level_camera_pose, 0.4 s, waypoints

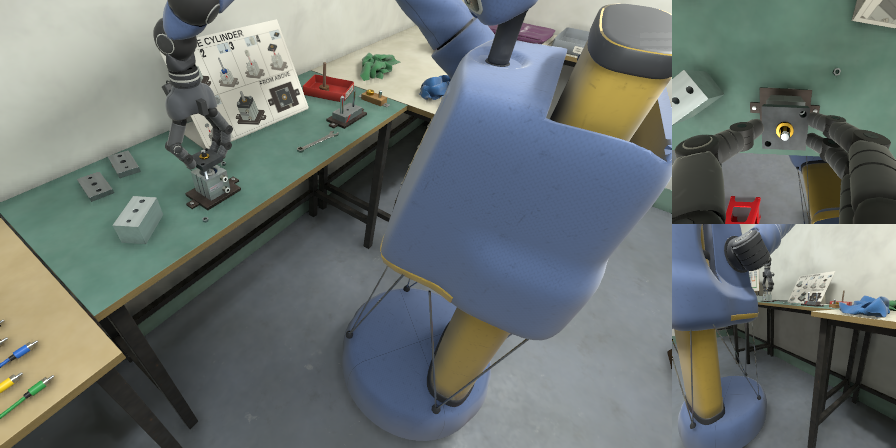R -301 502 752, -1 100 0, 63 1 78, 55, tips 0 -38 176, 15 39 178, -15 40 177. Base. Camera 1420, 3 69 72, 100 -4 0
R425626438499600500563501578055t500500500i500500500m500500500 B500500500

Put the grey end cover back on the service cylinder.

R425629438500600500563501578040t500515496i500486497m500491499
